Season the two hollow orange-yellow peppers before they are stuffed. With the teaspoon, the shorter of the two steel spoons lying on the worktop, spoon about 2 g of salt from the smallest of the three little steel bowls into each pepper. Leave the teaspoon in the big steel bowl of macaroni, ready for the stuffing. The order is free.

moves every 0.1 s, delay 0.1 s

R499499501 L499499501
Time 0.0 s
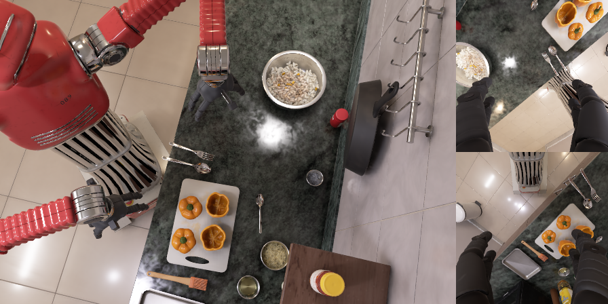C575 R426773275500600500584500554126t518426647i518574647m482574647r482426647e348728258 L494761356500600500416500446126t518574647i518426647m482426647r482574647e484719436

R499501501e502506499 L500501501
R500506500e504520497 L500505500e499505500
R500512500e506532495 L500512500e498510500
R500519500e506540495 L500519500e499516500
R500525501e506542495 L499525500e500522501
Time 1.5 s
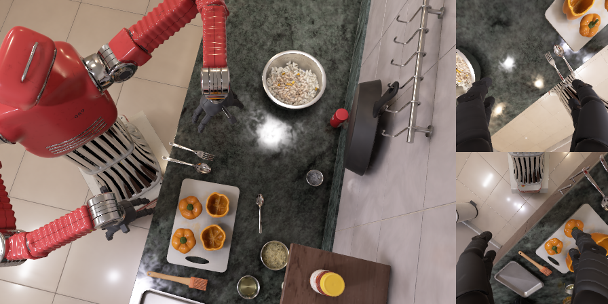C575 R427802275500600500584500554126t518426647i518574647m482574647r482426647e353772253 L494789356500600500416500446126t518574647i518426647m482426647r482574647e485746436

R499520500e505531498 L499520501e502524499
R499518501e505529498 L500518501e502523499
R500516501e505527498 L500517501e501521499
R499513501e505524498 L499514501e500520499
R499508501e504517498 L499508501e500515499
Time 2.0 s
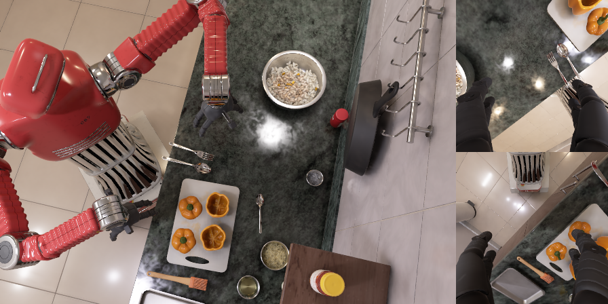C575 R427811275500600500584500554126t518426647i518574647m482574647r482426647e356786252 L494799356500600500416500446126t518574647i518426647m482426647r482574647e485757436

hold
L499498501
R499499502
hold
hold
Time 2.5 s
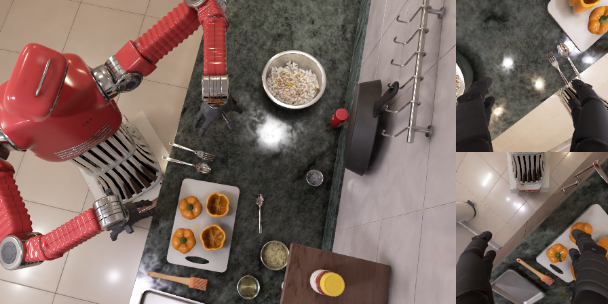C575 R426812275500600500584500554126t518426647i518574647m482574647r482426647e356788252 L494799356500600500416500446126t518574647i518426647m482426647r482574647e485759436

R495497499e496495498 L503504502498498499500t500497500i500503500m500503500r500497500
R490493499e489492495 L508509504496496497500t500494500i500506500m500506500r500494500
R483489498e481485492 L516515506493494495500t500491500i500509500m500509500r500491500e503528514
R478487497e476480491 L522520505492492494500t500490500i500510500m500510500r500490500e500527517
R471482495e467472491 L529523502490490492500t500491500i500511500m500511500r500489500e498526518
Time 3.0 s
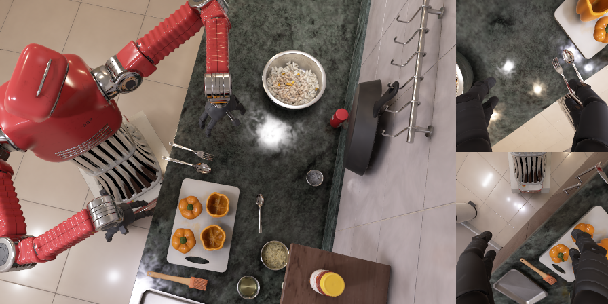C575 R421809274500600500584500554126t518426647i518574647m482574647r482426647e350782249 L500805357506599492420500440113t518564647i518436647m482436647r482564647e486769441

R465480494e460466492 L536527497489488490500t500493500i500511500m500511500r500489500e496519515
R462478494e454461495 L539525494490488490500t500495500i500511500m500511500r500489500
R459476493e451460499 L534519492492491492500t500495500i500504500m500504500r500496500
R459476493e451462503 L528512491494493493500t500494500i500504500m500504500r500496500
R459476493e452465507 L526510490495494494500t500495500i500500499m500500499r500500499
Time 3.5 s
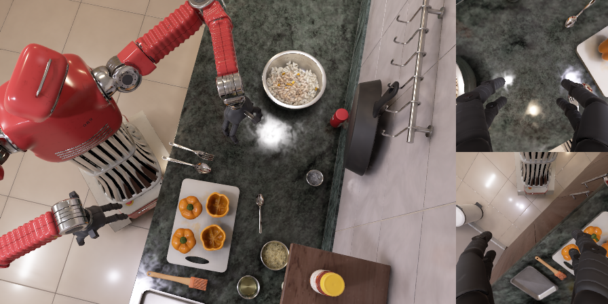C575 R401798270500600500584500554126t518426647i518574647m482574647r482426647e326763247 L518817354522595479432500427090t518554647i518448647m482448647r482552647e485775445

R458475493e452470509 L526510489495494494500t500498500i500511500m500511500r500489500
R458476493e457481508 L525509488496495495500t500502500i500501500m500501500r500499500
R458475493e458483510 L525508487496495495500t500499500i500501500m500501500r500499500
R459476493e460488510 L525508487496495495500t500497500
R461477494e463491510 L529507484496495494500
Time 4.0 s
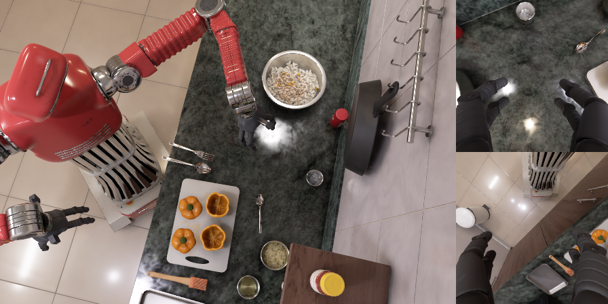C575 R380786266501600500584500554126t518426647i518574647m482574647r482426647e303752252 L532822347532591475439500421084t518551647i518451647m482451647r482549647e490782440

R465480495e468492511 L536509480495494493500e518552473
R472483494e474494510 L543511474495493492500e518560464
R481488496 L546511470495493492500e516553456
R488492498 L546508468495493492500e512542454
L546508468496493492500
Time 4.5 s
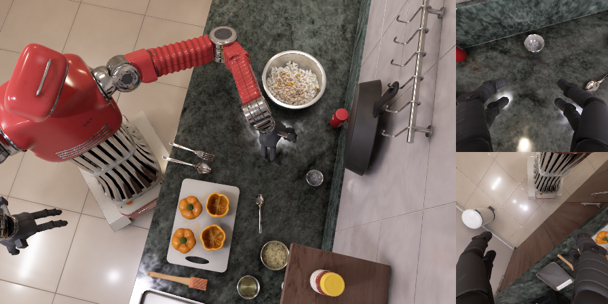C575 R367779264500600500584500554126t518426647i518574647m482574647r482426647e291750256 L554827334546584472449499414082t518549647i518451646m482451646r482549646e499809421

L545507469496493492500
L541506470497494492500
L534504475497495493500
L524501483498497495500
L515500491498498496500
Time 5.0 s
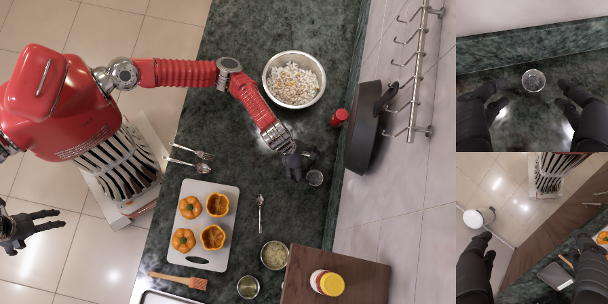C575 R367779264500600500584500554126t518426647i518574647m482574647r482426647e291750256 L573831320556578473457500410082t518549647i518451646m482451646r482549646e501817401

L507498497
R499499501
hold
L499499501500500500500
hold
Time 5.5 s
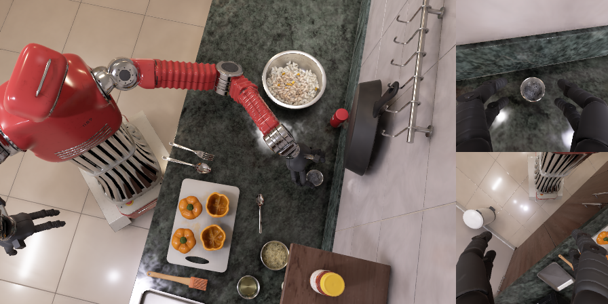C575 R367779264500600500584500554126t518426647i518574647m482574647r482426647e291750256 L575831319558576473458500409082t518549647i518451646m482451646r482549646e501817400

hold
R499498501 L499498501
R499497501 L499497501
hold
hold
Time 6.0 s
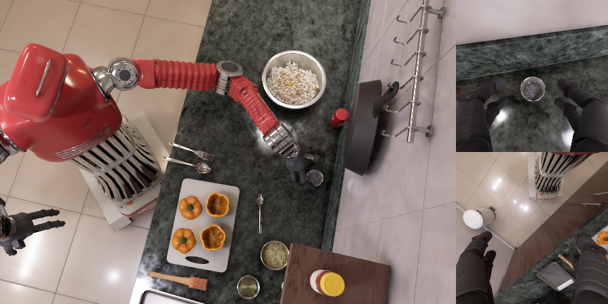C575 R367778264500600500584500554126t518426647i518574647m482574647r482426647e291750256 L575830319558577473458500409082t518549647i518451646m482451646r482549646e501817400

hold
hold
Le502492505
Le503484509
Le503481511
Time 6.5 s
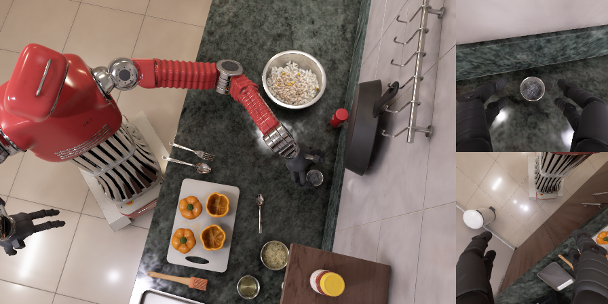C575 R367779264500600500584500554126t518426647i518574647m482574647r482426647e291750256 L575831319558577473458500409082t518549647i518451646m482451646r482549646e502814402

Le503482508
R499499501 Le502484508
Le502484506
Le501484507
Le501485506
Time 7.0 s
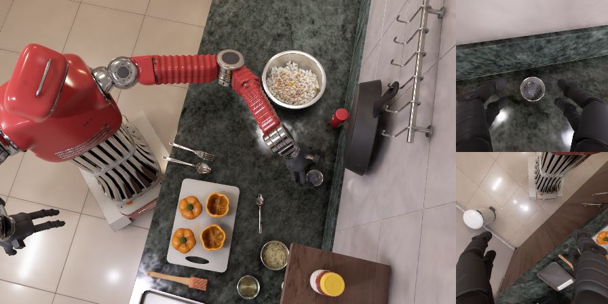C575 R367778264500600500584500554126t518426647i518574647m482574647r482426647e291750256 L575830319558577473458500409082t518549647i518451646m482451646r482549646e503805405

Le501486504
Le500487505
Le501486502
Le500488503
Le500487503
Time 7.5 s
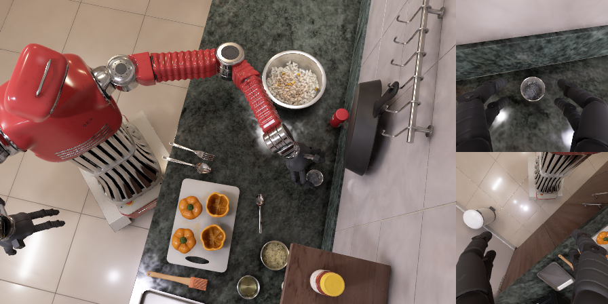C575 R367778264500600500584500554126t518426647i518574647m482574647r482426647e291750256 L575830319558577473458500409082t518549647i518451646m482451646r482549646e503798407

Le500489502
Le500488502
Le500488501
Le500488501
Le500487501
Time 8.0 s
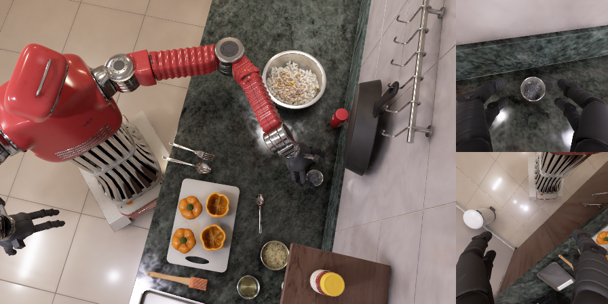C575 R367778264500600500584500554126t518426647i518574647m482574647r482426647e291750256 L575830319558577473458500409082t518549647i518451646m482451646r482549646e503792408

hold
Re500500500 Le499489500
Re500500500 Le499487500
Le498485500
Le499487498
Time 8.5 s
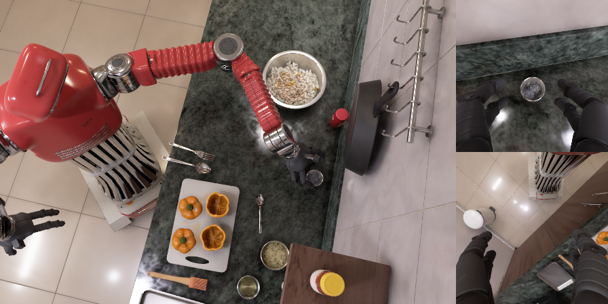C575 R367778264500600500584500554126t518426647i518574647m482574647r482426647e291750256 L575831319558577473458500409082t518549647i518451646m482451646r482549646e502786408

Le498487500
Le498488500
L499498500e498487499
Le498485497
hold
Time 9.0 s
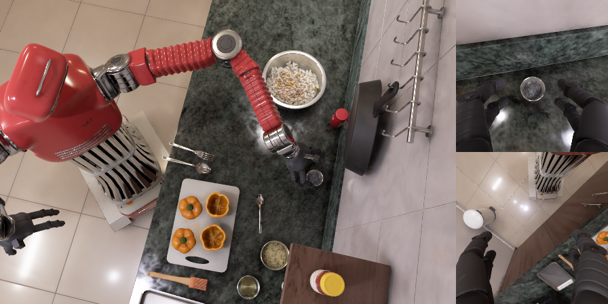C575 R367778264500600500584500554126t518426647i518574647m482574647r482426647e291750256 L574831319558577473458500409082t518549647i518451646m482451646r482549646e502779408

hold
L500499501
hold
hold
L501501500
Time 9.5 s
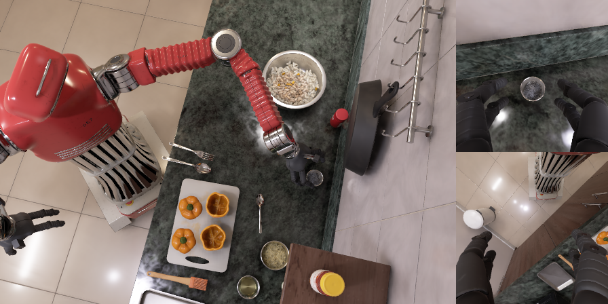C575 R367778264500600500584500554126t518426647i518574647m482574647r482426647e291750256 L575831319558577473458500409082t518549647i518451646m482451646r482549646e501778407

L504505498
L507511496e503508491
L510516495e504513489
L512519495e503514490
L512518494
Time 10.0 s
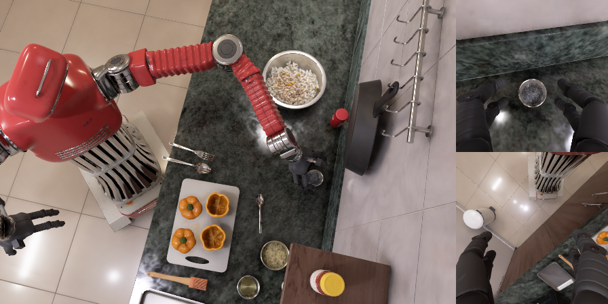C575 R367778264500600500584500554126t518426647i518574647m482574647r482426647e291750256 L579837317558577473458500409082t518549647i518451646m482451646r482549646e503782403

L508513495
L505508497
hold
hold
hold
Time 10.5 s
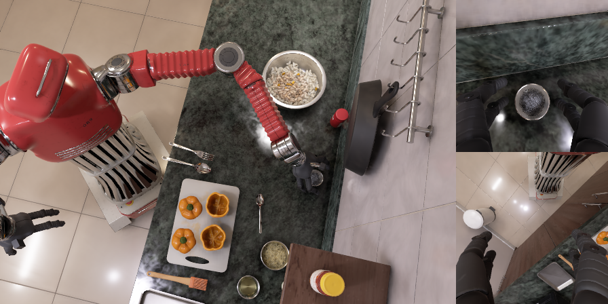C575 R367778264500600500584500554126t518426647i518574647m482574647r482426647e291750256 L581842316558577473458500409082t518549647i518451646m482451646r482549646e503784400

hold
hold
hold
L500498500
hold
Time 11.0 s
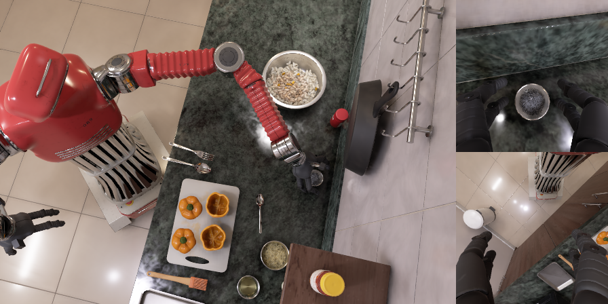C575 R367778264500600500584500554126t518426647i518574647m482574647r482426647e291750256 L582842316558577473458500409082t518549647i518451646m482451646r482549646e503784400

hold
L500498501
hold
hold
Lt500496500i500504500m500504500r500496500
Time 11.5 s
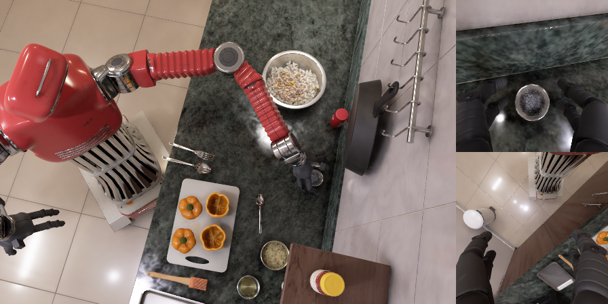C575 R367778264500600500584500554126t518426647i518574647m482574647r482426647e291750256 L582842316558577473458500409082t518549647i518451646m482451646r482549646e503784400

Lt500493500i500507500m500507500r500493500
Lt500490500i500510500m500510500r500490500
Lt500491500i500511500m500511500r500489500
Lt500492500i500511500m500511500r500489500
Lt500496500i500505500m500505500r500495500
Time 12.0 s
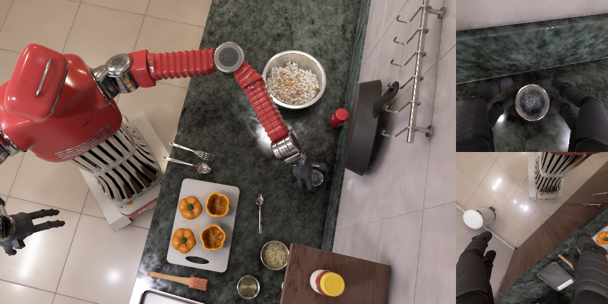C575 R367778264500600500584500554126t518426647i518574647m482574647r482426647e291750256 L582842316558577473458500409058t518537647i518464646m482464646r482536647e503784400

Lt500495500i500504500m500504500r500496500
Lt500495499i500507499m500508499r500492499
Lt500488497i500518496m500519496r500481496
Lt500484496i500524493m500527493r500473493
Lt500502501i500495501m500502500r500498500
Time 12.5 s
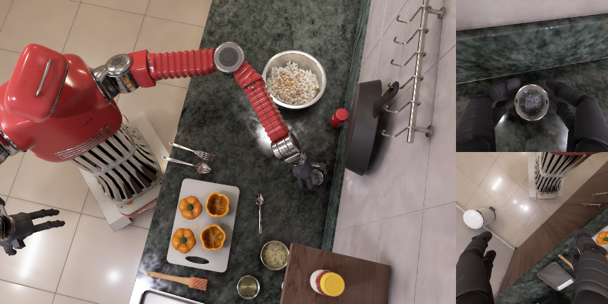C575 R367778264500600500584500554126t518426647i518574647m482574647r482426647e291750256 L582842316558577473458500409027t518524644i518481643m482467646r482533646e503784400

hold
Lt500510502m500502500r500498500
hold
Lm500504500r500496500
L498497501
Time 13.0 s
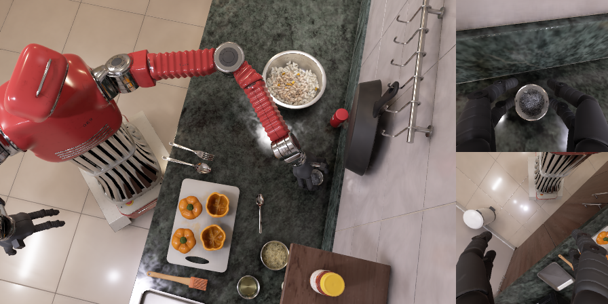C575 R367778264500600500584500554126t518426647i518574647m482574647r482426647e291750256 L582842316558577473458500409048t518532646i518469646m482465647r482535647e503784400

L497495501m500505499r500495499
L494492502m500506499r500495499
L489488503r500494499
L483487505500501500500m500506499
L477488506m500507499
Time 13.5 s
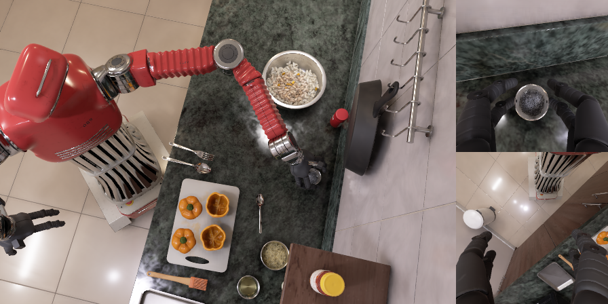C575 R367778264500600500584500554126t518426647i518574647m482574647r482426647e291750256 L577838317558577472457500410048t518532646i518468646m482466647r482534647e503783404

L471491507500501500500r500493499
L466495508500502500500
L463498510m500508499
L462499510500502500500r500492499
L463500509500502501500
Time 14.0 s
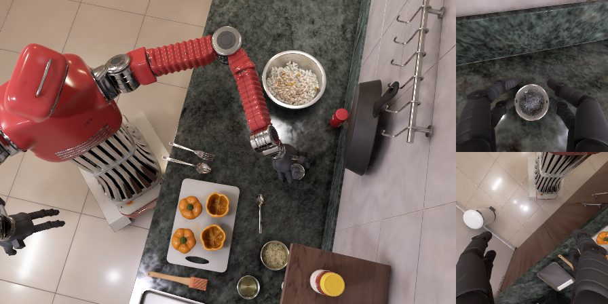C575 R367778264500600500584500554126t518426647i518574647m482574647r482426647e291750256 L560836320558576471455500411048t518532646i518468646m482466647r482534647e501785416

L462500509500502501500m500509498
L463500509500502500500r500491498
L462500509500502500500
L463500509500502501500r500490498
L466501509500502501500m500510498
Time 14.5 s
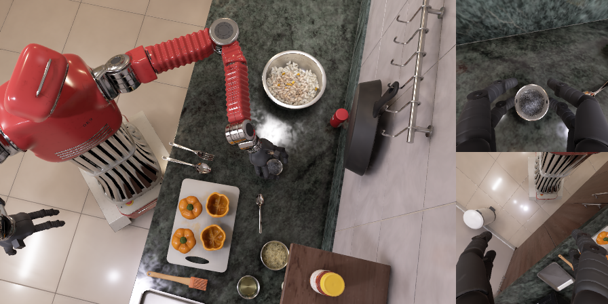C575 R367778264500600500584500554126t518426647i518574647m482574647r482426647e291750256 L541837325556576468452500413048t518532646i518468646m482466647r482534647e498789425

L471503508500502500500
L476506506r500489498
L482507504
L488508503m500511498
L493507502
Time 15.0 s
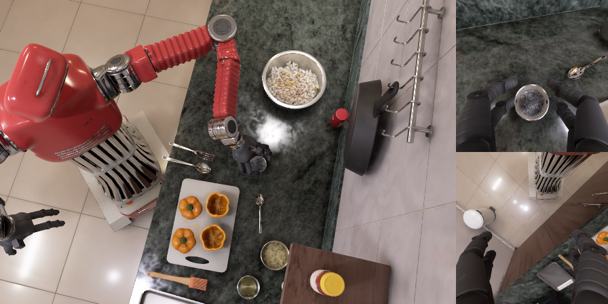C575 R367778264500600500584500554126t518426647i518574647m482574647r482426647e291750256 L530840327556576467450500413048t518532646i518468646m482466647r482534647e497792428

L497505501r500488498
L498502501m500512498
hold
Lr500487498
hold
Lm500513498
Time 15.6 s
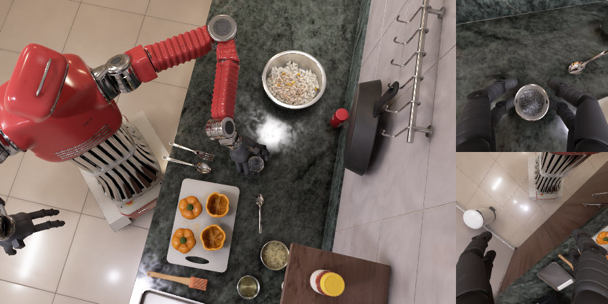C575 R367778264500600500584500554126t518426647i518574647m482574647r482426647e291750256 L529842327556576468450500413048t518532646i518468646m482466647r482534647e497792429

Lr500487498
Lt500502501i500497501m500499501r500501501
Lt500512503i500487503m500489503r500511503
Lt500523504i500473503m500478503r500522503
Lt500534501i500465500m500466500r500534500
Lt500527498i500470497m500470497r500530497
Lt500517496
Lt500509497i500493498
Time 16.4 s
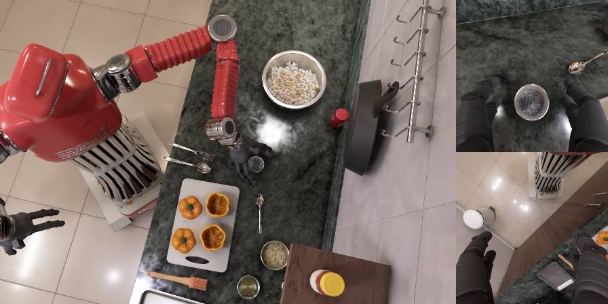C575 R367778264500600500584500554126t518426647i518574647m482574647r482426647e291750256 L529842327556576468450500413123t518568649i518430648m482431648r482569648e497792429

hold
hold
Lt500499500
L500496500t500493500i500503500m500503500r500497500
L500491500t500490500i500506500m500507500r500493500
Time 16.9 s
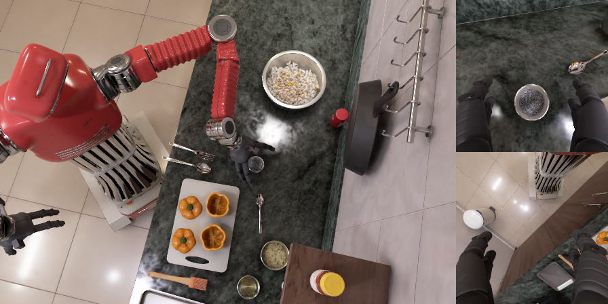C575 R367778264500600500584500554126t518426647i518574647m482574647r482426647e291750256 L529842328556576468450500413126t518574647i518427647m482426647r482573647e497792429

L499484499500499501500t500488500i500509500m500510500r500491500
L499478498501497501500t500490500i500510500m500510500r500490500
L500477494501492502500t500493500i500511500m500510500r500490500e505484482
L500480488502486503500t500495500i500510500m500510500r500489500e509476468
L500488483502479505500t500496500i500510500m500511500r500489500e510471456
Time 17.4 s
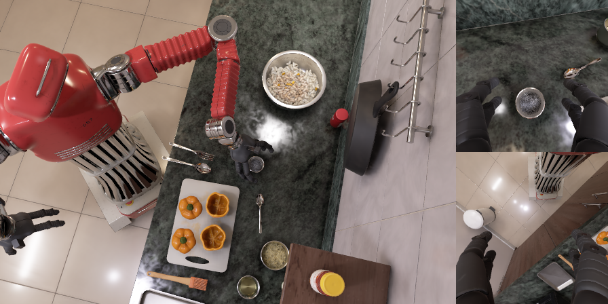C575 R367778264500600500584500554126t518426647i518574647m482574647r482426647e291750256 L529833326556578472457499410101t518558647i518441647m482441647r482559647e499786422

L500496479502474506500t500495500i500510500m500511500r500489500
L501500477501471507500t500494500i500510500m500511499r500489499
L501502476501470507500t500493500i500511495m500511494r500489494
L501502476500470507500t500492500i500511491m500511489r500489489
L500501476499471507500t500492497i500511487m500510486r500490486
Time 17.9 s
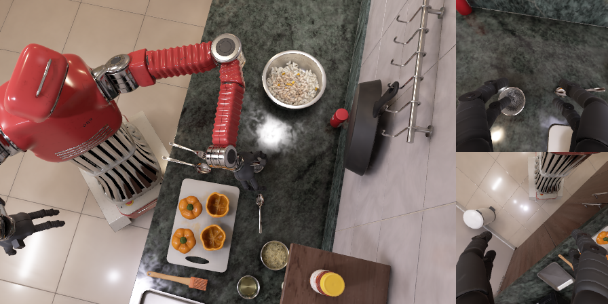C575 R367778264500600500584500554126t518426647i518574647m482574647r482426647e291750256 L530833315553585501503500400075t518549647i518458645m482459644r482541644e502775393

L501501477499471507500t500492494i500509488m500510489r500490489e494492451
L501502477498471507500t500492491i500509492m500510494r500490494
L502502478497471507500t500491488i500510496m500510498r500490498
L502502477496471506500t500490490i500510499m500510500r500490500
L502502478495471506500t500491494m500505500r500495500
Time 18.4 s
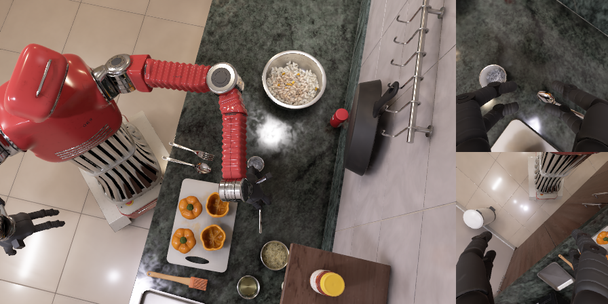C575 R367778264500600500584500554126t518426647i518574647m482574647r482426647e291750256 L530834304535591522553500415045t518534635i518474631m482475631r482525631e498774370

L501502478494470505500t500493497i500505500m500505500r500495500
R499499501 L501501479494470504500t500494499i500504500m500504500
L501501479494471504500t500495500i500503500
L502502479493471503500t500494500
L502502478493471503500t500494500r500499500
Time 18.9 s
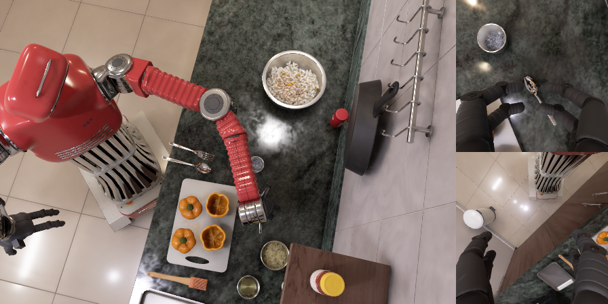C575 R367779264500600500584500554126t518426647i518574647m482574647r482426647e291750256 L530836292513596526589500454027t518524631i518481631m482482631r482519631e492779352

L501502480493473502500t500499499i500501499m500501499r500498499
L501501482494475501500t500498499i500505498m500505498r500495498
L501501487495480500500t500499500i500501500m500499500r500500499
L500500491496487500500t500498500i500501500m500501500r500499500
L500499495497492500500i500498501m500497501r500502501
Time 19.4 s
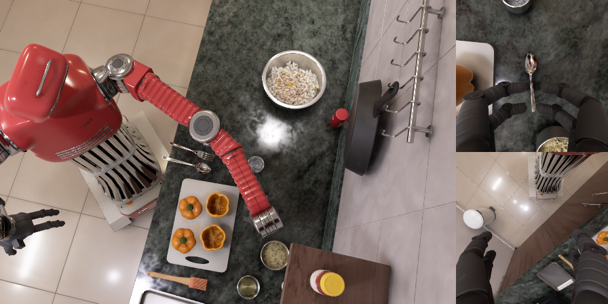C575 R367779264500600500584500554126t518426647i518574647m482574647r482426647e291750256 L530838283500598519600500495019t518519630i518484630m482484630r482516630e486783341

Lt500499500
hold
hold
hold
L500505501
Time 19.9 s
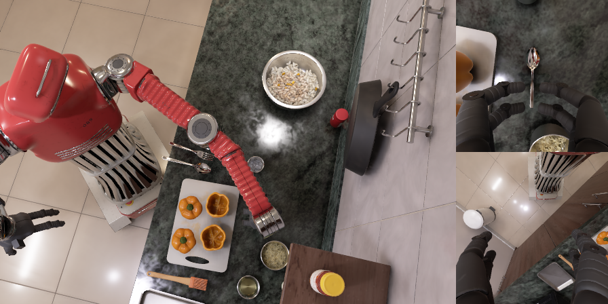C575 R367779264500600500584500554126t518426647i518574647m482574647r482426647e291750256 L531838282500599517600500500020t518518630i518482630m482482631r482517630e485783340

L500513500
L500520500501500499500
L500522500
L499519501
L500514501
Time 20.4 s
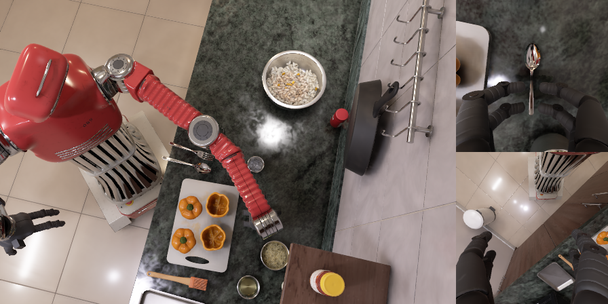C575 R367779264500600500584500554126t518426647i518574647m482574647r482426647e291750256 L531847281500598518600500500020t518518630i518482630m482482631r482517630e486788340

L500509501
L499506500
L499503500
hold
hold
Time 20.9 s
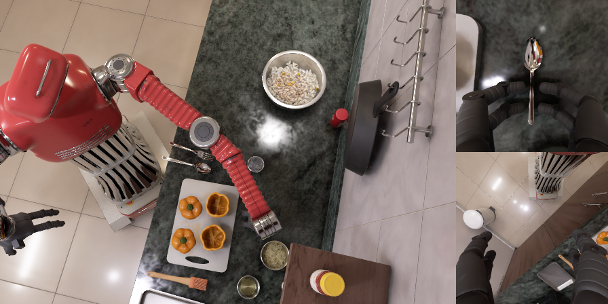C575 R366778264500600500584500554126t518426647i518574647m482574647r482426647e291750256 L531851281501598517600499500020t518518630i518482630m482482630r482517630e486790340

hold
L500499501t500496500i500503500m500503500r500497500
Lt500495500i500505500m500504500r500496500
Lm500504500r500495500
Lt500497500i500505500m500504500r500496500
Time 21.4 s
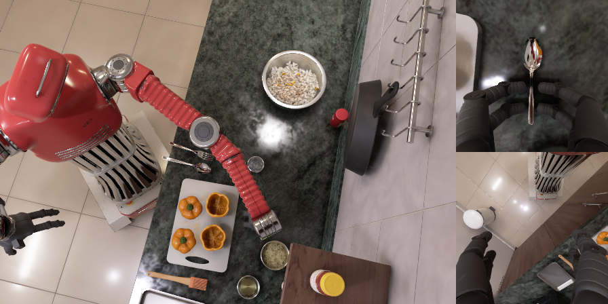C575 R367779264500600500584500554126t518426647i518574647m482574647r482426647e291750256 L531851281501598517600499500013t518514630i518485630m482485630r482515630e486790340

Lt500497500i500505500m500504500r500496500
Li500505500m500504500r500496500
Lt500497500i500505500m500504501r500496501
Lt500497500i500505500m500504501r500496501
Lt500496500i500505500m500499500r500501500
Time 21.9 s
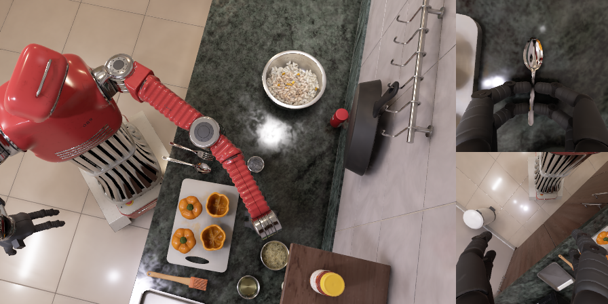C575 R367779264500600500584500554126t518426647i518574647m482574647r482426647e291750256 L531851282501598518600499500002t518510630i518492631m482490630r482510631e486790340

L499499501t500500499i500502499m500502499r500498499
L499496501t500499498i500505496m500505496r500495496
L499491501m500505497
L500485501t500498499i500503498r500495498
L500480501m500503500
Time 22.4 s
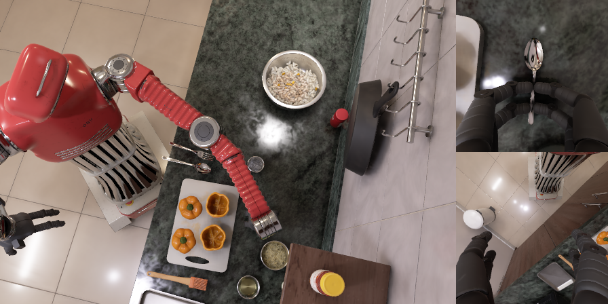C575 R367779264500600500584500554126t518426647i518574647m482574647r482426647e291750256 L531849282500598518600500500000t518510630i518494630m482491629r482510630e486788340

L499475500m500502500r500495497
L499475500
L499483501
L500492502
hold
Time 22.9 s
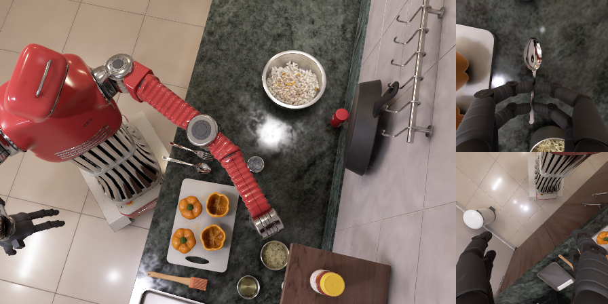C575 R366779264500600500584500554126t518426647i518574647m482574647r482426647e291750256 L531839282501598518600499500000t518510630i518494630m482492629r482509631e485784340

hold
L500497505498500499500
L499496511496500497500
L499494519494499496500e529485551
L497493522492500495500t500498498i500502499r500494496e526486554
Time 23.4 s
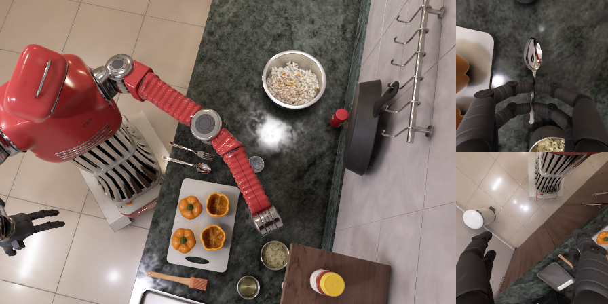C575 R367779264500600500584500554126t518426647i518574647m482574647r482426647e291750256 L531839284503599514600496500000t518510630i518494630m482492629r482509631e492781351

L496492523491500495500m500501500e522488554
L496493528490500494500e520493559
L497491533489499493500
L496489537487499493500m500502500
L494488541485499492500
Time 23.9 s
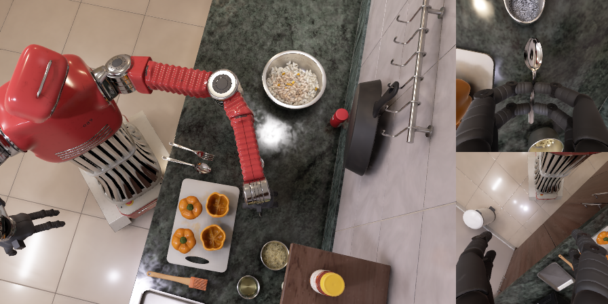C575 R367779264500600500584500554126t518426647i518574647m482574647r482426647e291750256 L530836298515599497599485503000t518510630i518493630m482491630r482509631e502777383

L494489546484498491500
L495489547484498490500
L495490545485498491500
L495492534488498493500
L497495523493498496500
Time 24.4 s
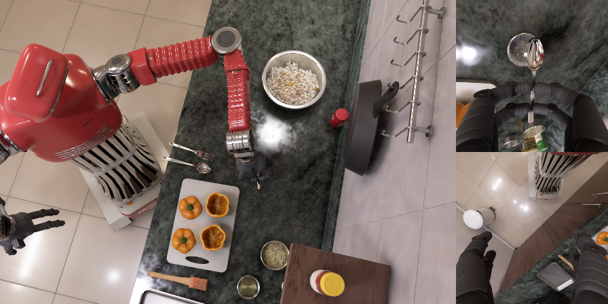C575 R366778264500600500584500554126t518426647i518574647m482574647r482426647e291750256 L528830319532590471595470512000t518510630i518493630m482490630r482509631e500786420

L499496512496499498500
hold
hold
hold
hold
